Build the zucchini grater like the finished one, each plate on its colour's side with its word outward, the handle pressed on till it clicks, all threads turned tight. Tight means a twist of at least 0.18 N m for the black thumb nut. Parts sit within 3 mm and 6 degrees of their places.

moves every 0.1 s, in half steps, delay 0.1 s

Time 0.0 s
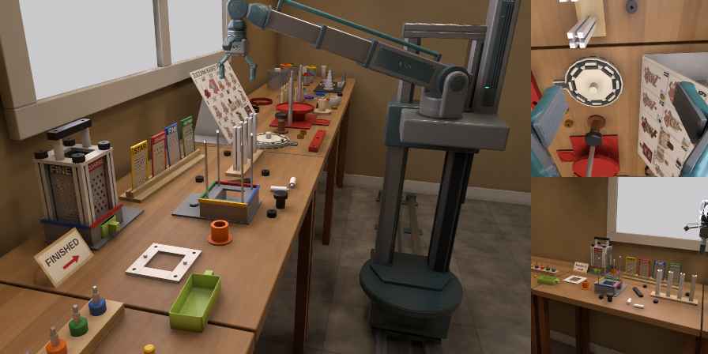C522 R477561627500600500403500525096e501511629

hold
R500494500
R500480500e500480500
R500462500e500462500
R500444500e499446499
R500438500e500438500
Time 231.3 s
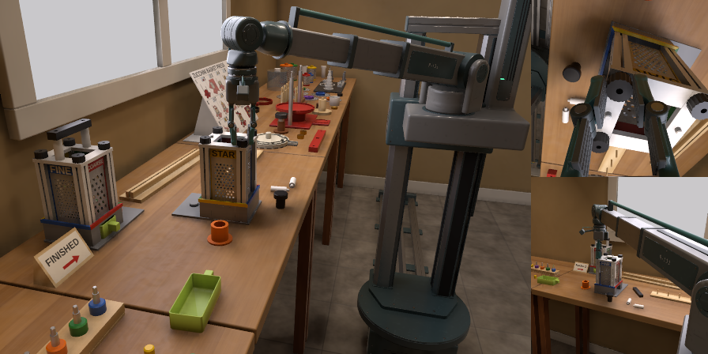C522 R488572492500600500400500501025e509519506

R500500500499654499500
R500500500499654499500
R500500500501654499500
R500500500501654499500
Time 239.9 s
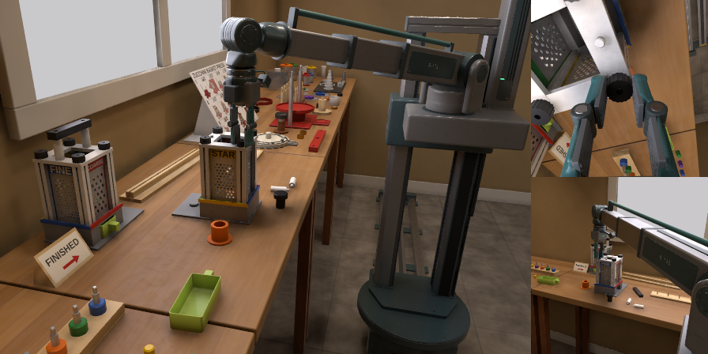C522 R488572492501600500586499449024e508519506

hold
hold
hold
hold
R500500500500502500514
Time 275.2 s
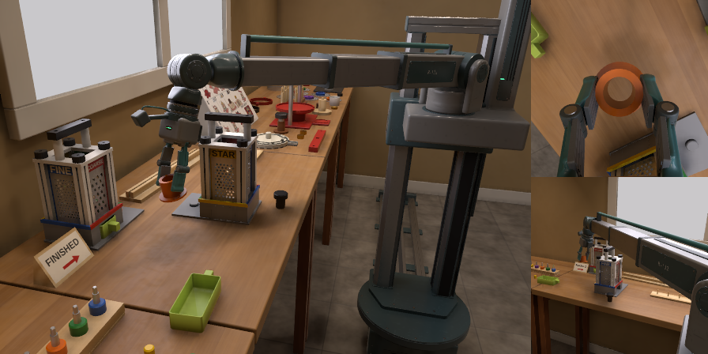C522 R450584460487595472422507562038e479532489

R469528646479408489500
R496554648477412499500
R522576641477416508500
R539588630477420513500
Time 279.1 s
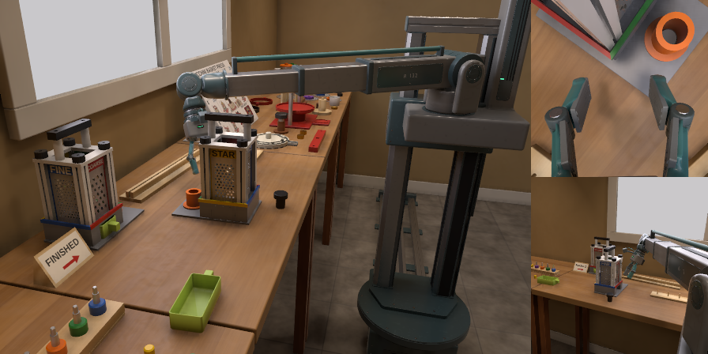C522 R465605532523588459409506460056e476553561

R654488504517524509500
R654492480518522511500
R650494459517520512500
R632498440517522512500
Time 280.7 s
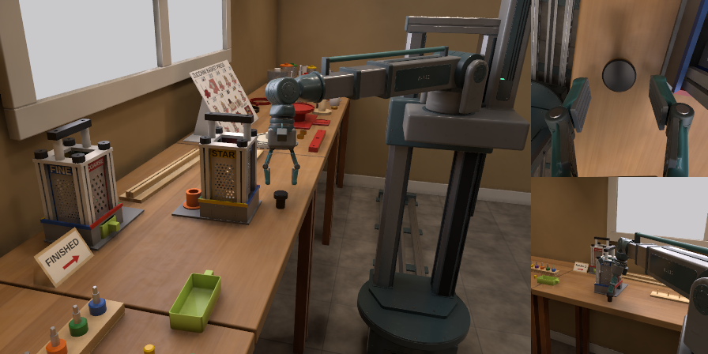C522 R512607515500597474400500499056e534551541

R500542489
R502538490
R500524494
hold
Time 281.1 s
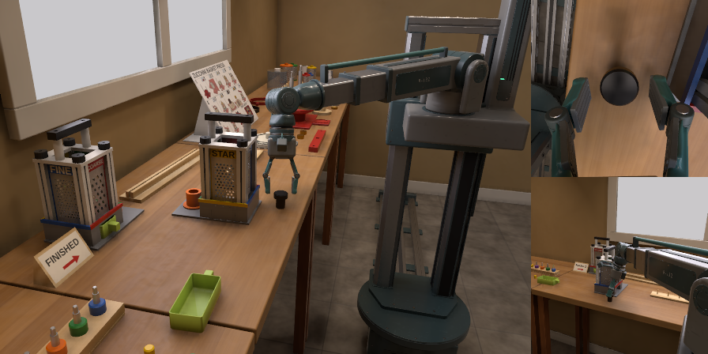C522 R512614513500597474400500499056e534556540

hold
R500500500500500500472
hold
hold
hold
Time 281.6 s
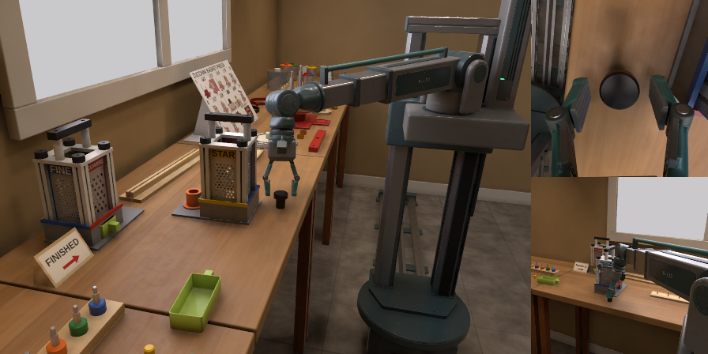C522 R512614513500597474400500499055e534557540

hold
hold
hold
hold
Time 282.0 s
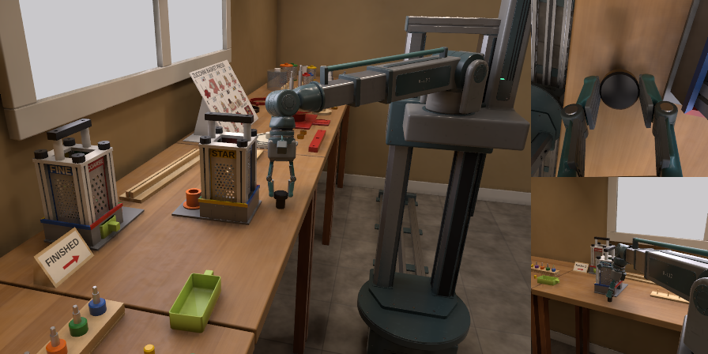C522 R512614513500597474400500499037e534557540

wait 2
R500486506500498500500
R501470516501494501500
R498454542501484504500
R489448570501474507500
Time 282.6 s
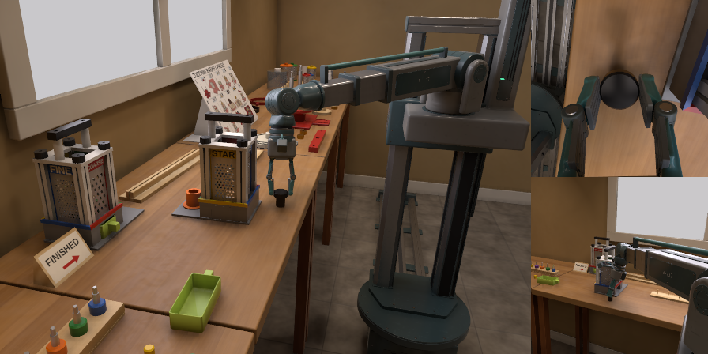C522 R512613514500597474400500498036e534556540

R463448592500466508500
R433448598500464508500
R398454590500466508500
R373460575500468508500
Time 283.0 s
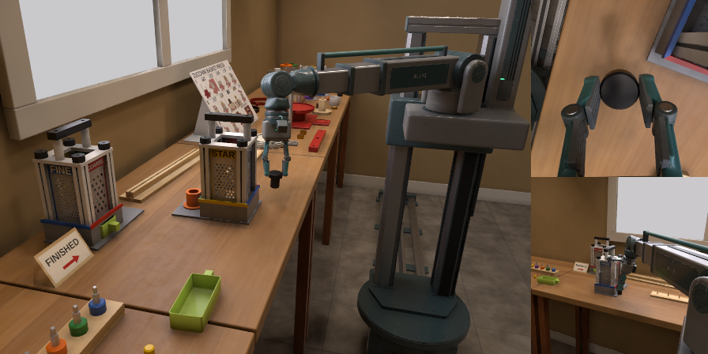C522 R507604527500597474402495481036e530548552

R355468556501470507500
R349472537501472504500
R344478511503470503500
R348482489503468500500
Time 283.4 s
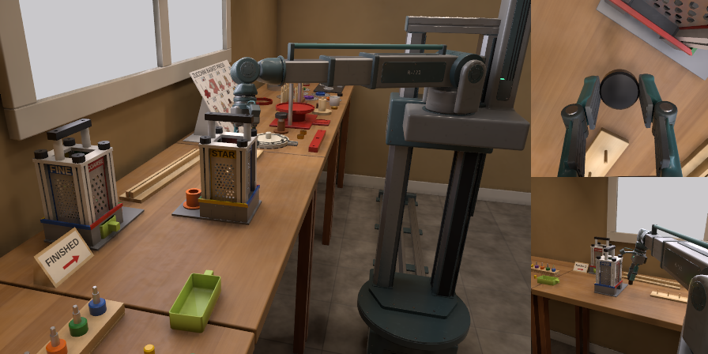C522 R484597538501597474407492464036e508543560

R362492454504462496500
R383498423505460493500
R420504397505460490500
R453508385505462490500
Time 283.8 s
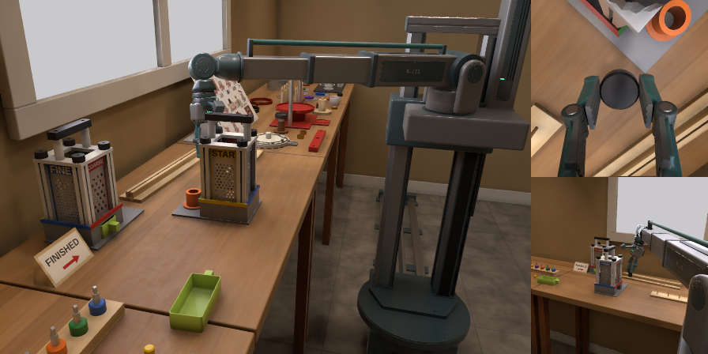C522 R460595532508597477417494445036e480541552

R483512393503468492500
R499516414500476494500
R502522446499486496500
R504526475
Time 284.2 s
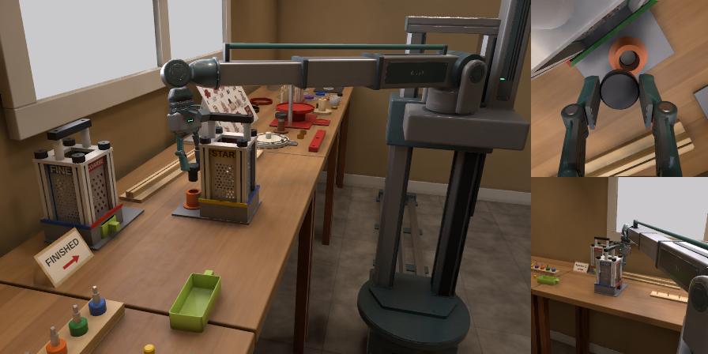C522 R455597514517597482429500429036e468543533

R500522492
hold
hold
hold
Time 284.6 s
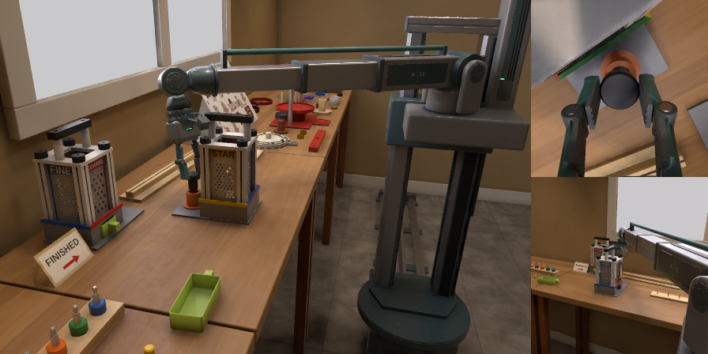C522 R455601511519597482431500427036e468546530

hold
R500506500
R501514499
R501522499
R500526500
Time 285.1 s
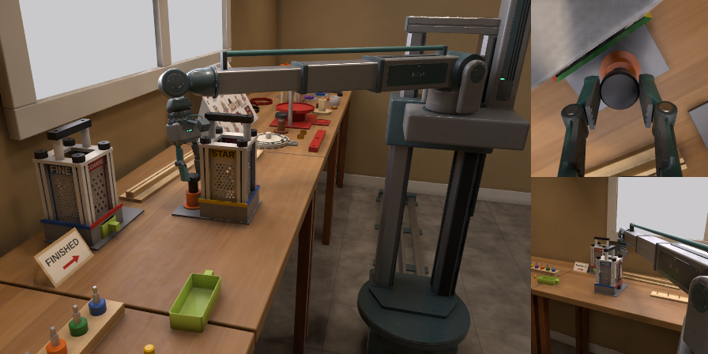C522 R455602511519597482431500427036e468547530

R500530500
R500532500
R500530500
R500524500
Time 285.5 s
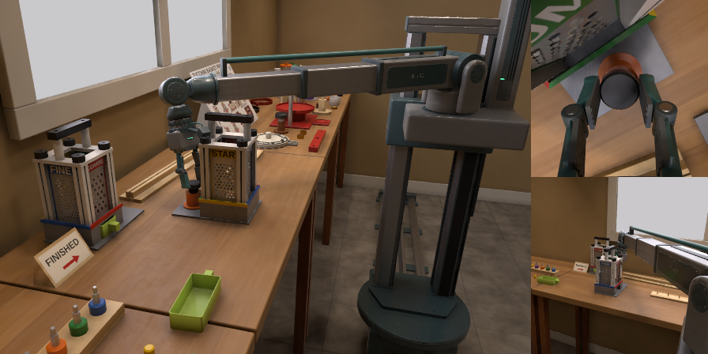C522 R455607511519596482431500427036e468551530

R500516500
hold
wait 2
R500500500500500500511
hold
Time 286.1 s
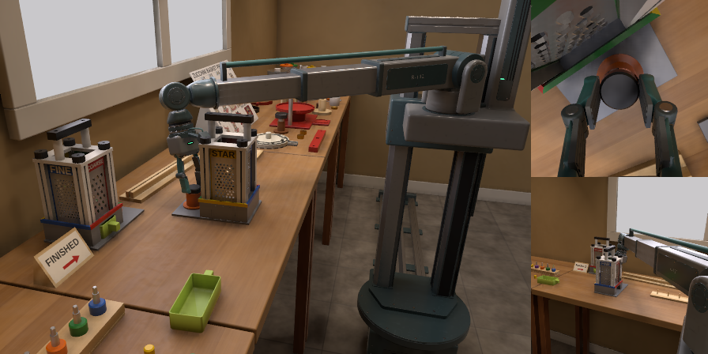C522 R455610511519596482431500427036e468554530

hold
hold
hold
hold
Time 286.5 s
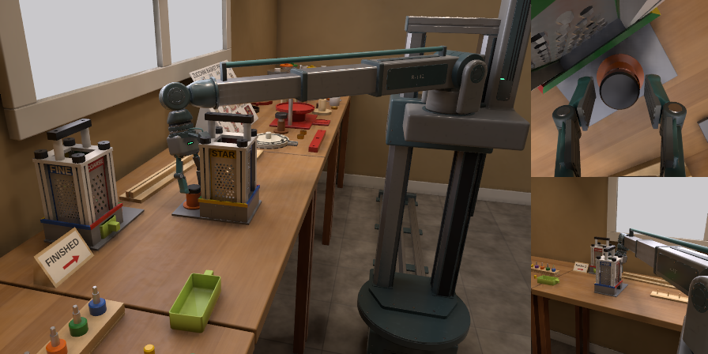C522 R455610511519596482431500427048e468554530

R497490503
R494470505
R487452501500502500500
R479446489501506499500
R466442463501514499488
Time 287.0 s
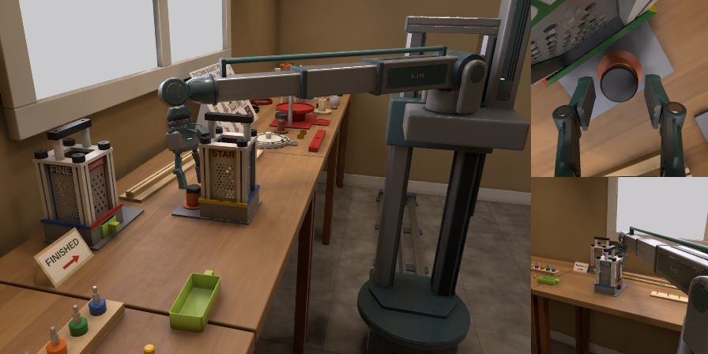C522 R454606511519597482431500428048e467551531

R453434435503524497500
R448428403504532496500
R454426379506540495500
R473436362506544495500
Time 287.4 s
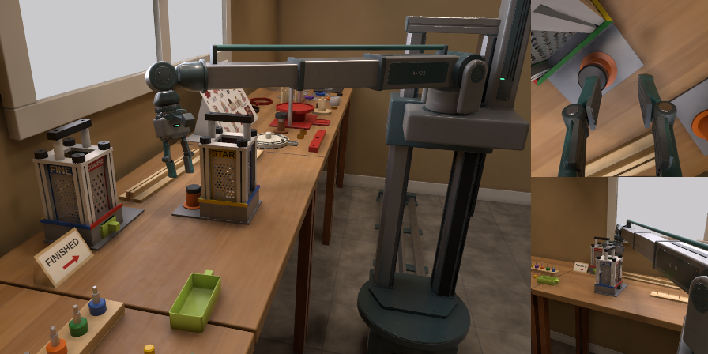C522 R448595502518597481423502436036e461541523

R500452350506546495500
R528470348506546495500
R554486349503546494500
R570502355500548497500
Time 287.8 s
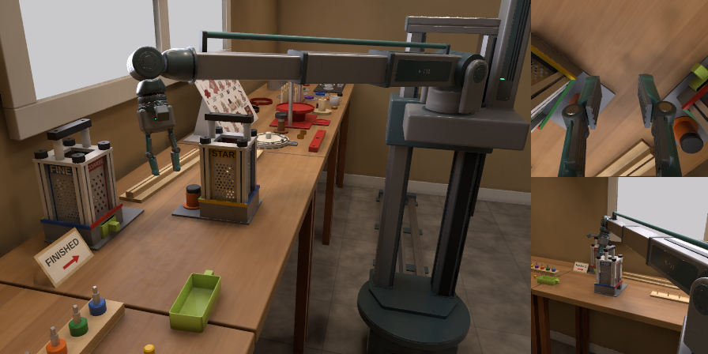C522 R446586478516597481409507458036e459533501

R582516359497548500500
R587534367496546504500
R588554374494546505500
R581572387491544508500
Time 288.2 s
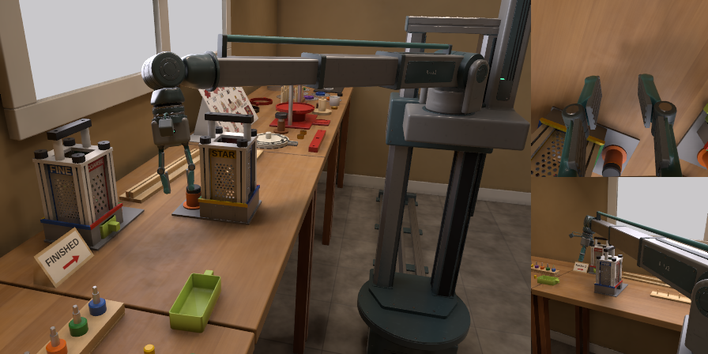C522 R459588454511597477401507485036e473534481

R572584401487540509500
R560584420487534509500
R548578437488528508500
R531564454491520505500
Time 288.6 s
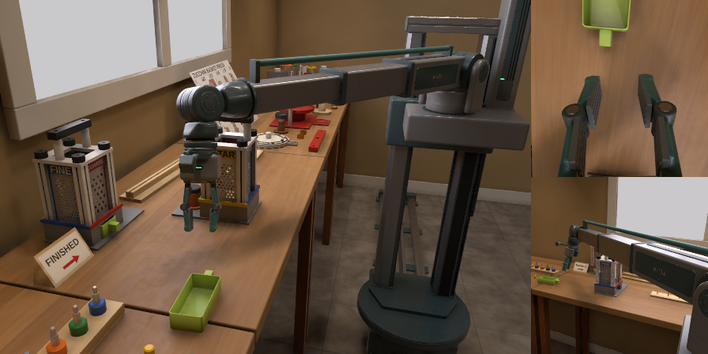C522 R472601436500595470400502508036e491547470

R515552469
R503536483
R500522492
hold
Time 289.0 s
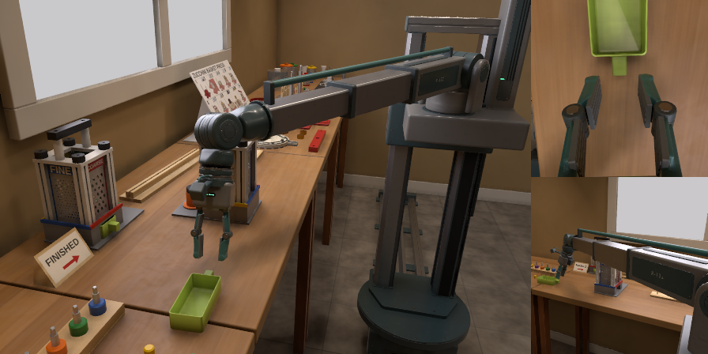C522 R476611430495594467401500517036e498556466

hold
hold
R497518494
R498536489500502500500
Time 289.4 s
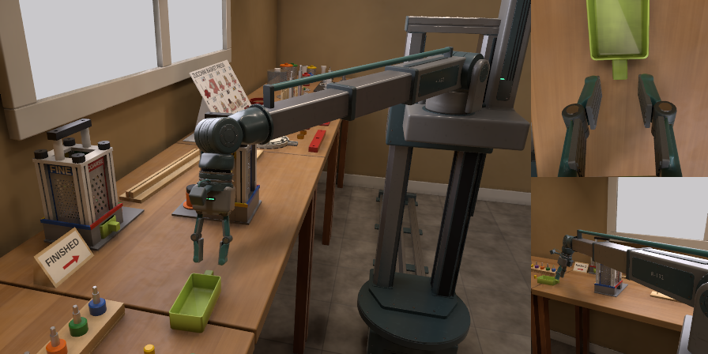C522 R476612430495594466401500517036e498557465

R496548484
R496544484
R496528490
R499512496
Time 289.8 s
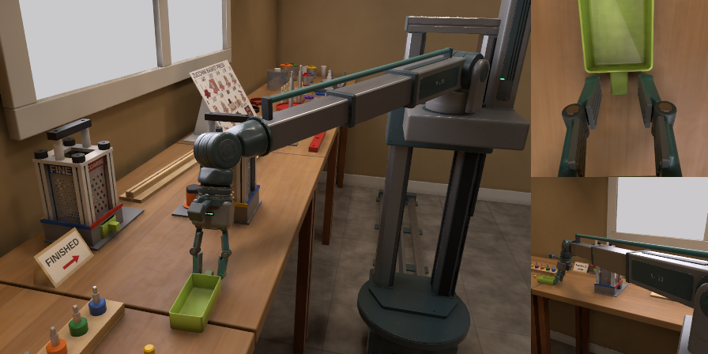C522 R475619427494594466402500518036e497563463

hold
R500500500500500500473
R500500500
hold
hold
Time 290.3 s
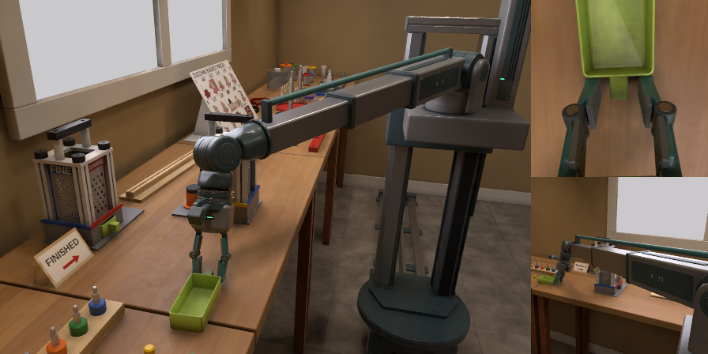C522 R475620427494594466402500518034e497564463

hold
hold
hold
hold
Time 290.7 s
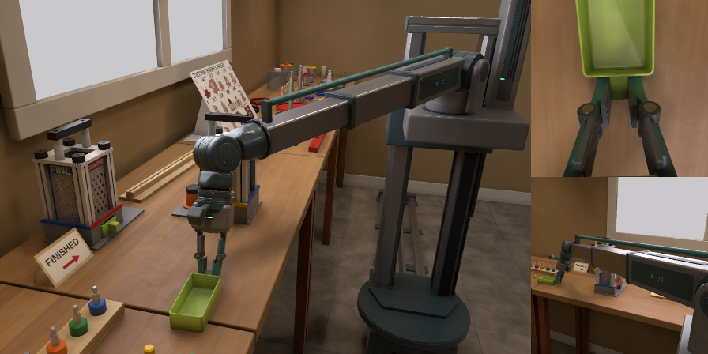C522 R475620427494594466402500518015e497564463

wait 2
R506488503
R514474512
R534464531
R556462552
